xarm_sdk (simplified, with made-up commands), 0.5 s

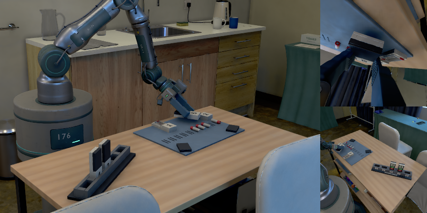R 276 556 47, 63 47 -62, -61 79 -2, 46. Base. Camera 1773 -577 697, -80 51 -32, 53 84 2
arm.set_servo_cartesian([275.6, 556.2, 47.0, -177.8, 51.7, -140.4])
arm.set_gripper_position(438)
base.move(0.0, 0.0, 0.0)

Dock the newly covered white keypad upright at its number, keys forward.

arm.set_servo_cartesian([330.8, 459.4, 131.0, -183.2, 42.1, -142.9])
arm.set_gripper_position(409)
base.move(0.2, -0.1, 0.0)
